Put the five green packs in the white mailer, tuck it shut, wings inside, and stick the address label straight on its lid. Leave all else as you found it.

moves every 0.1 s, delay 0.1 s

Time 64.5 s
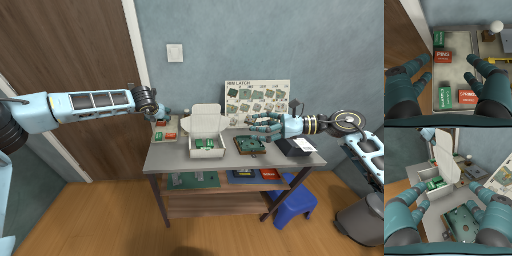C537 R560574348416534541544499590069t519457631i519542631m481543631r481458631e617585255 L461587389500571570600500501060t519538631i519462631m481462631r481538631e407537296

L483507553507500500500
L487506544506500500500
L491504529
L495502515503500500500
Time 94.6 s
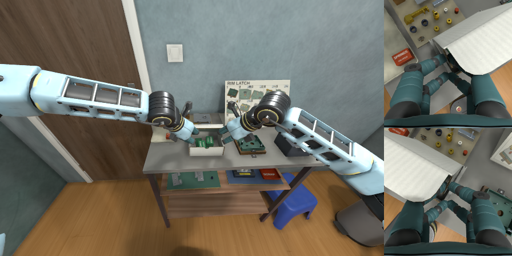C537 R534587347470582548585500553000t520492631i519507631m481505630r481494630e606570277 L499587347529582549586500449000t520505631i519491631m481496630r481507630e416518290

R500507483 L501507483e501497498
R499503487 L501504486e502497498
R499501490 L501502490
L501502493
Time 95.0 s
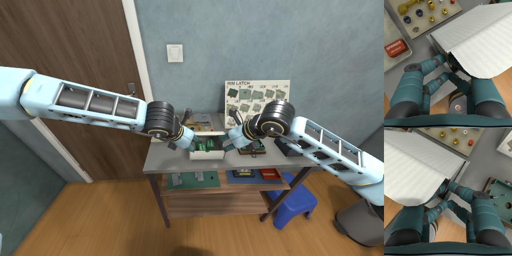C537 R534590341470582548585500553000t520492631i519507631m481505630r481494630e609571274 L499589341529582549586500448000t519505631i519491631m481496630r481507630e415517289

R499501497
hold
Rt499511494i501483492
Ri501483492
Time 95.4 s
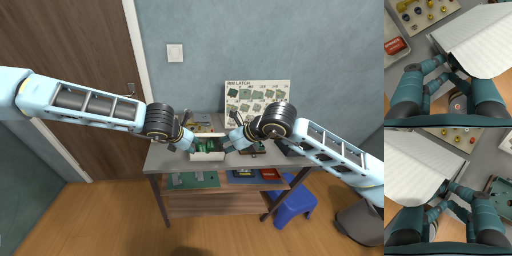C537 R534590340470583548585500553000t520492631i519507631m481505630r481494630e610571274 L498589340529582549586500448000t519505631i519491631m481496630r481507630e415517289

Ri502483492 Li501517492
Rt499506498i501491497m500493497r500507497 Li501517492
Rt500500501i500501500m500499500r500499500 Li501517492
Rt500498500i500502500m500502500r500498500 Li501517492
Rt500496500i500504500m500504500r500496500 Li501517492
Rt500492499i500508500m500509500r500493500 L501501499i502517492
Rt499492499i500508500m500509500 Li502517493
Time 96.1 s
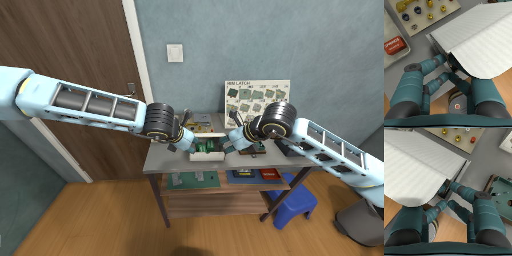C537 R534590340470583548585500553005t520489632i519510631m481508631r481490631e610571274 L499589340529582549586500448000t519506631i519491630m481496630r481507630e415517289

Rt499496500i500508500r500495500 Li502517493
Rt499499500i500504500 Li502517493
R501499499i500501500 L499501499i502517493
R503499499i500498500r500499500 L498501499i502517493
